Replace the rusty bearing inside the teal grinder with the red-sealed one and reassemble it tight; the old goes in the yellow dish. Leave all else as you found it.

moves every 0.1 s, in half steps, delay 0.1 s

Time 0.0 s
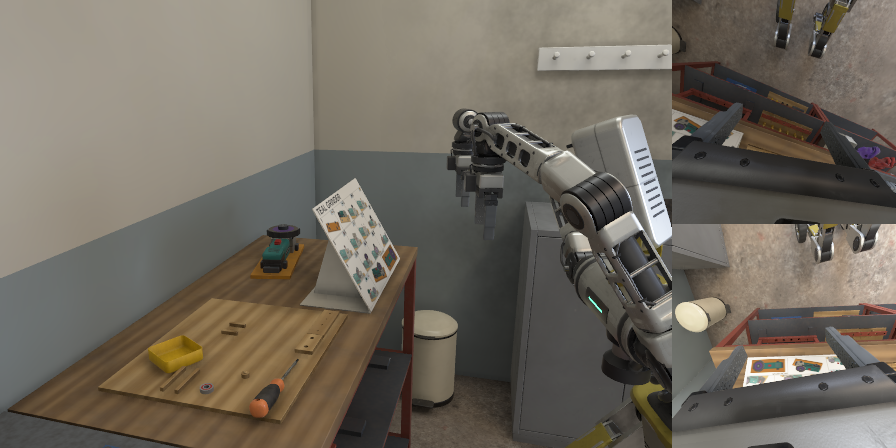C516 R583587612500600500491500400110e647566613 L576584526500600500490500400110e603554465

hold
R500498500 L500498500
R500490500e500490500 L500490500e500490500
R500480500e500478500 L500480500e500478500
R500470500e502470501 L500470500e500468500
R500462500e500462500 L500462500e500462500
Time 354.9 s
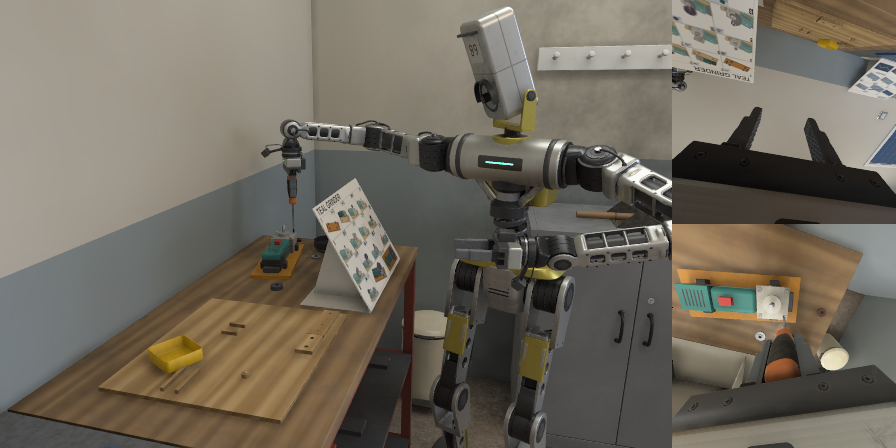C516 R459599689499600500499500600029e529554704 L562594530401500515485501401060e684577506

R498508499498572499500
hold
hold
hold
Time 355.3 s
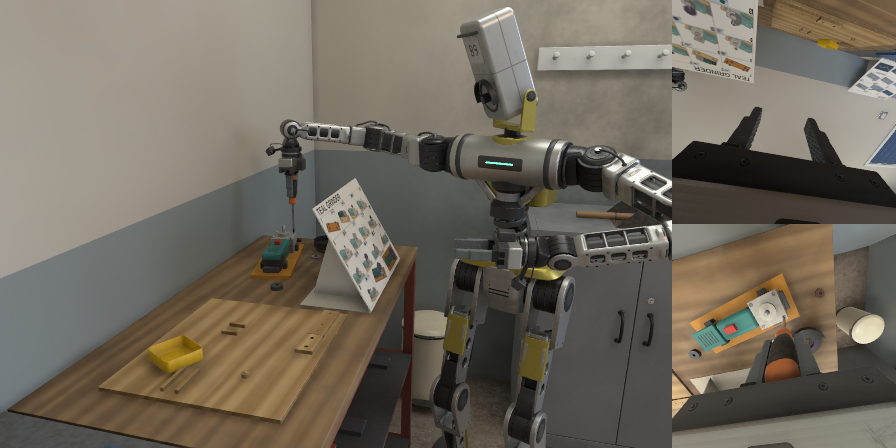C516 R459599689499600500528500596029e529554704 L562594530401500515485500401060e684577506

R498508499499538502500
R498506499499570502500
R498506499497582501500
R498506499498578499500e500506500
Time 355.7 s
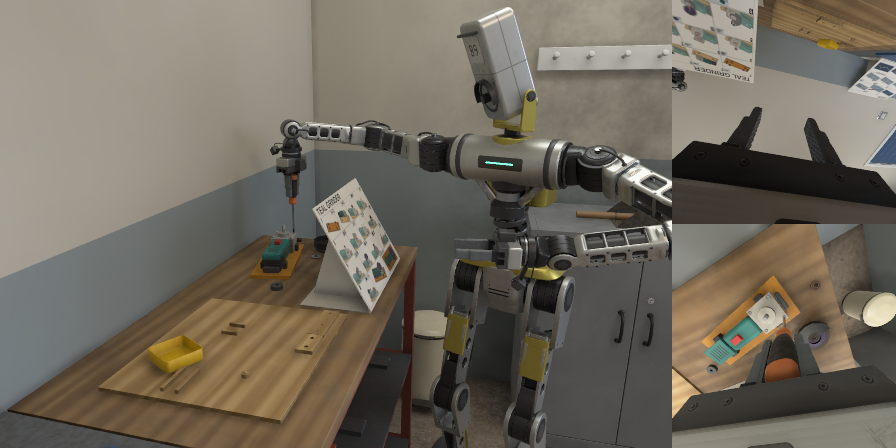C516 R459599689499600501555500584029e529553704 L562594530401500515485500401060e684577506

R498506499498552499500
hold
hold
R500506500499492502500
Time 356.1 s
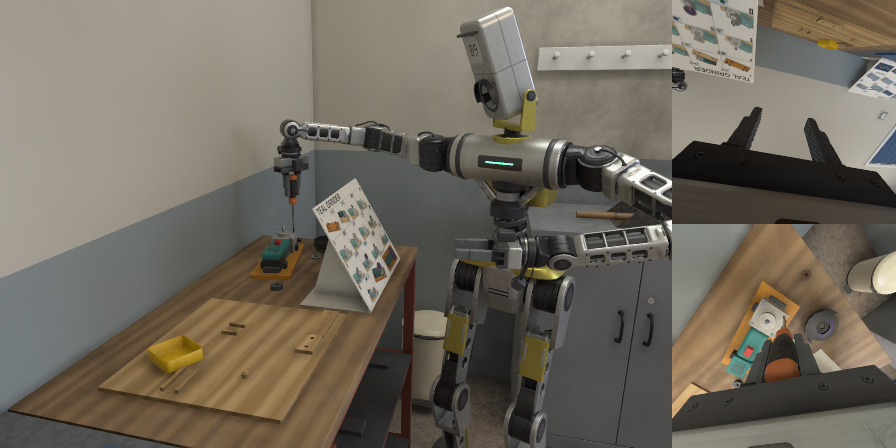C516 R459599689499600501574500567029e529554704 L562594530401500515485500401060e684577506

R500504500499476502500
R498498499498480499500
R498490499498484499500
R498482499500452500500
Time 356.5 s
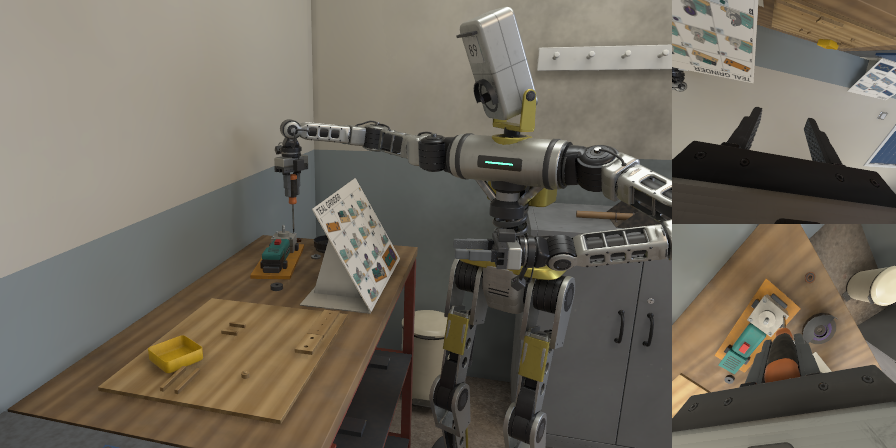C516 R459599689500600500566500575029e529554704 L561594530401500515485501401060e684577506

R500478500499412502500
R500482500500392500500e497502498
R497486501500388500500e495506497
R491490499500386500500e490504493
